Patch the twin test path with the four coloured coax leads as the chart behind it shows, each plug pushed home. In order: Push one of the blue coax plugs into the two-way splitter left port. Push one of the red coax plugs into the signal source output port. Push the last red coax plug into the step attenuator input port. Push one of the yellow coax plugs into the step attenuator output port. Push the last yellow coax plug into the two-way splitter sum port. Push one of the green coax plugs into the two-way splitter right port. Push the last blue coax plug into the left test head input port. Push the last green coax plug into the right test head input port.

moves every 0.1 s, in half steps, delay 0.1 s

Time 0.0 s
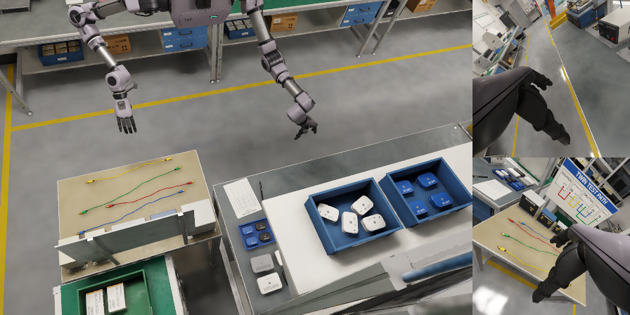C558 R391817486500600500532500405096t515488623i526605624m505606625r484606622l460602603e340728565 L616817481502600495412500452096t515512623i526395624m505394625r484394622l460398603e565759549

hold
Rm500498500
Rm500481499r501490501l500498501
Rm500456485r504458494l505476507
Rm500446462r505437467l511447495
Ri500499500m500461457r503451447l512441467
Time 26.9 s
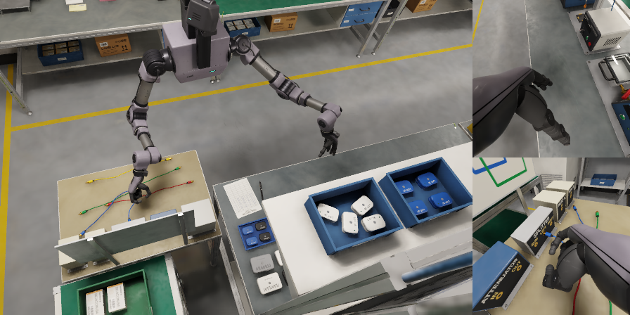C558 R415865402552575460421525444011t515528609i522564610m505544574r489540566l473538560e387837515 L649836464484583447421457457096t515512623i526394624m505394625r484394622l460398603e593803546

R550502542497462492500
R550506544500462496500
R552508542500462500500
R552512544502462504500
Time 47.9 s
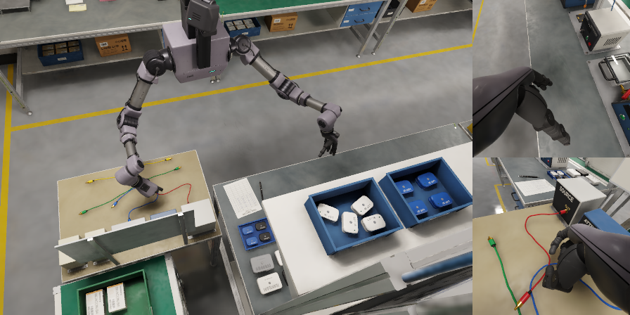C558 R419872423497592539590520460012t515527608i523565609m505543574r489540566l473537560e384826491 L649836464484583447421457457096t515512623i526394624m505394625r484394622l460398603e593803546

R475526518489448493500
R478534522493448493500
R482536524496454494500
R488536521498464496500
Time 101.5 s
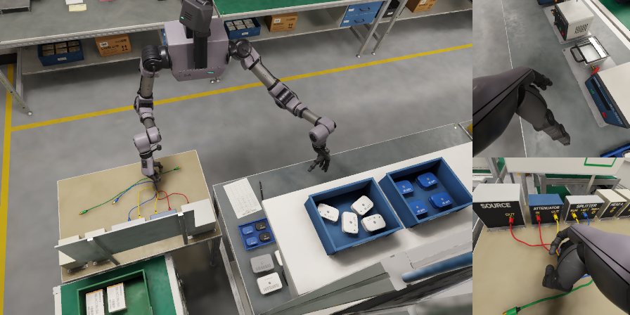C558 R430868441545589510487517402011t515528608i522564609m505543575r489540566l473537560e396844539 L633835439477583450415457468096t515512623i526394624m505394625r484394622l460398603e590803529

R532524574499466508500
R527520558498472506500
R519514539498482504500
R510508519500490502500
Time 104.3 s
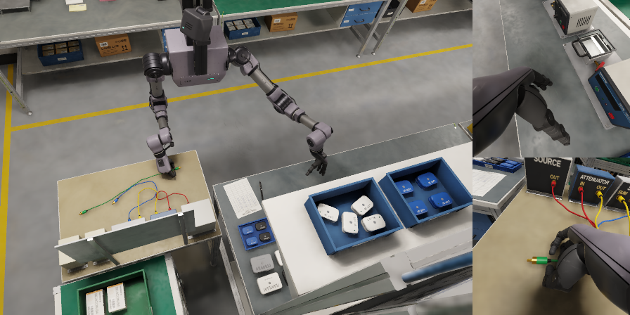C558 R441892458537591518511515402010t515528608i522564609m505543575r489540566l473537560e412856554 L633846439477583450415457468096t515512623i526394624m505394625r484394622l460398603e590814529

Rt500501500i500500501
Rt500505500i500496501
R500502504
Rt500504500i500496500
Rt500502500i500495500
Rt500502500
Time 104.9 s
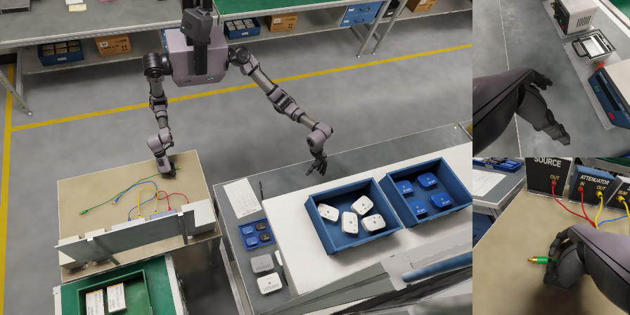C558 R441892459537591518511515402003t516533608i522559609m505543575r489540566l473537560e412856554 L633846439477583450415457468096t515512623i526394624m505394625r484394622l460398603e590814529

R500502500t500503500i500496500
Rt500503500i500496500
Rt500504500i500496501
Rt500499500i500501500
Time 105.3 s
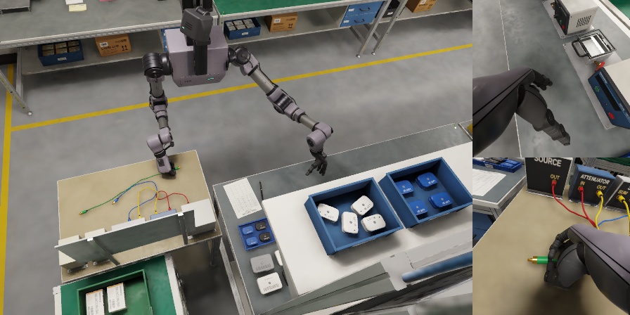C558 R441892459536591518511515402000t516536608i521554609m505543575r489540566l473537560e412856554 L633846439477583450415457468096t515512623i526394624m505394625r484394622l460398603e590814529

Rt501507497i500494497m500500498r500500499l500501499
Rt502513493i499488492m500500497r500500497l500500497
Rt502517491i499485490m500500497
Rt501512495i499490494m500500497r500500497l500500498
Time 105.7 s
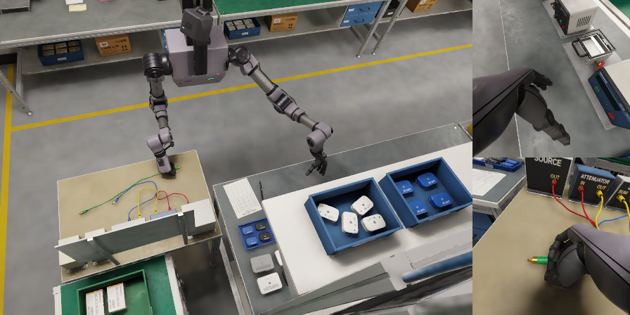C558 R441892459536591518511515402000t516537608i521552609m505543572r489540564l473537558e412856554 L633846439477583450415457468096t515512623i526394624m505394625r484394622l460398603e590814529

Rt501507497i500494497m500500497r500500497l500500498
Rm500500497r500500497l500500498
Rm500500497r500500497l500500498
Rm500500497r500501497l500501498
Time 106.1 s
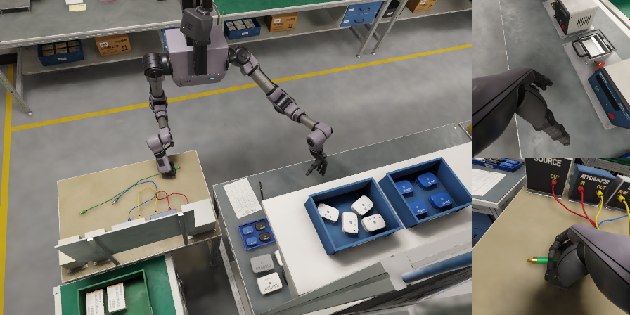C558 R441892459536591518511515402000t516537608i521552609m505544568r489540560l473537555e412856554 L633846439477583450415457468096t515512623i526394624m505394625r484394622l460398603e590814529

Rm500500497l500501498
Rm500500497r500501498l500501498
R500500500
R498488500500504500500m500501498r500501499l500501499
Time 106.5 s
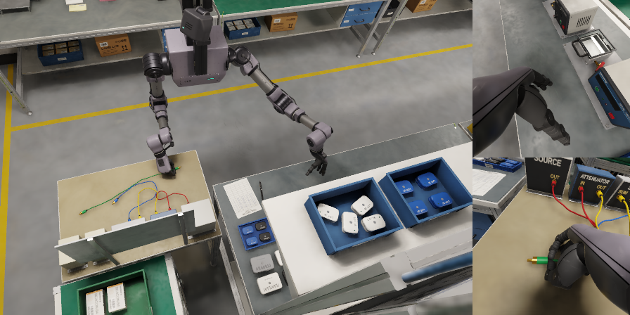C558 R441892459536591518511515402000t516537608i521552609m505544565r488541557l473539552e412856554 L633846439477583450415457468096t515512623i526394624m505394625r484394622l460398603e590814529

R496472498500510500500
R494464498500516500500
R490462499502522500500r500501499l500501499
R484468503502528498500
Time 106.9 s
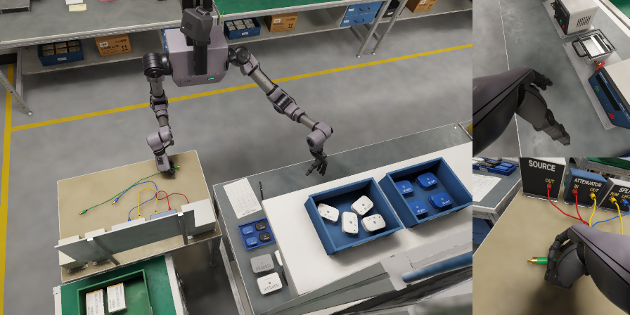C558 R440887458538591515503515401000t516537608i521552609m505545563r488542556l472539552e413856555 L633846439477583450415457468096t515512623i526394624m505394625r484394622l460398603e590814529

R478472506504534496500
R477474508504538496500
R477476508504538496500
R479478508502538494500t501509496i499492496
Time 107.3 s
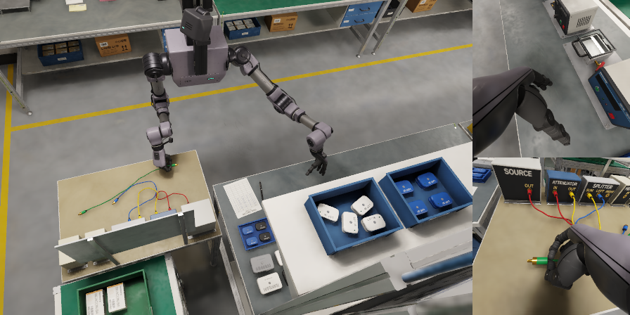C558 R436880459543590507478518404000t516537608i521552609m505545563r488543556l472540551e415855559 L633846439477583450415457468096t515512623i526394624m505394625r484394622l460398603e590814529

R479480510502536494500t501510495i499491494
R477480510502538494500t501508496i499493496
R477482508502538494500
R476482504502538496500t501509496i499492496
